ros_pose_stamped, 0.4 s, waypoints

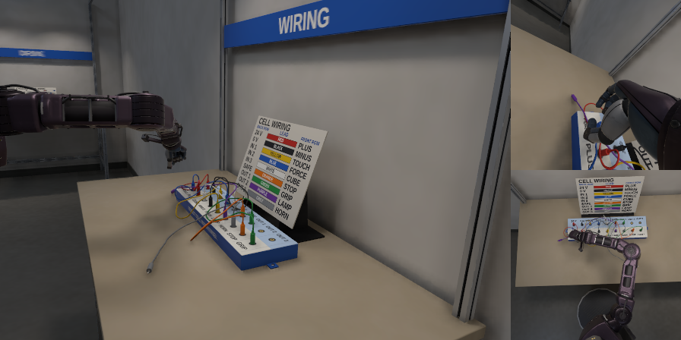R 588 -248 147, 10 11 -99, 94 31 13, 13, tips 14 22 91, 14 57 92, 5 37 62, -8 34 56, -18 32 50. Base. Camera -501 -1035 481, 89 38 -25, 40 -92 3
pose: {position: {x: 0.5878, y: -0.2478, z: 0.1473}, orientation: {x: 0.584, y: 0.808, z: 0.075, w: 0.007}}
gripper: {position: 0.0129}
thumb: {thumb_x: 0.0142, thumb_y: 0.0216, thumb_z: 0.0906}
index: {index_x: 0.0142, index_y: 0.0574, index_z: 0.0916}
middle: {middle_x: 0.0048, middle_y: 0.0367, middle_z: 0.0618}
ring: {ring_x: -0.0084, ring_y: 0.0336, ring_z: 0.0555}
little: {little_x: -0.0179, little_y: 0.0325, little_z: 0.0503}
base: {forward: 0.0000, left: 0.0000, turn_left: 0.000}

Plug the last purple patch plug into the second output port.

pose: {position: {x: 0.6326, y: -0.2038, z: 0.1359}, orientation: {x: 0.736, y: 0.675, z: 0.045, w: 0.023}}
index: {index_x: 0.0145, index_y: 0.0575, index_z: 0.0917}
middle: {middle_x: 0.0047, middle_y: 0.0368, middle_z: 0.0619}
ring: {ring_x: -0.0085, ring_y: 0.0337, ring_z: 0.0548}
little: {little_x: -0.0172, little_y: 0.0324, little_z: 0.0498}
base: {forward: 0.0000, left: -0.0001, turn_left: 0.000}
